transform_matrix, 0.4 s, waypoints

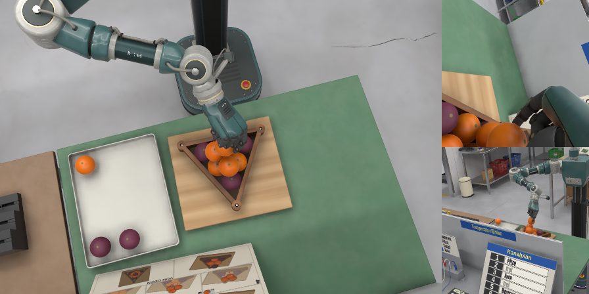R 572 -115 160, 35 -23 -91, 77 62 14, 29, tips 15 16 124, 15 75 125, 7 45 63, -10 43 56, -22 42 51. Base. Camera 813 -194 1100, -24 6 -97, 25 97 0
matrix: -0.537 0.769 0.346 0.572 0.747 0.624 -0.229 -0.115 -0.392 0.136 -0.910 0.160; gripper: 0.029; thumb: 0.015 0.016 0.124; index: 0.015 0.075 0.125; middle: 0.007 0.045 0.063; ring: -0.010 0.043 0.056; little: -0.022 0.042 0.051
base: 0.000 0.000 0.000

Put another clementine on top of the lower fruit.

matrix: -0.541 0.766 0.346 0.566 0.744 0.628 -0.227 -0.088 -0.391 0.135 -0.910 0.134; gripper: 0.014; thumb: 0.016 0.028 0.123; index: 0.016 0.064 0.123; middle: 0.007 0.045 0.062; little: -0.021 0.041 0.051
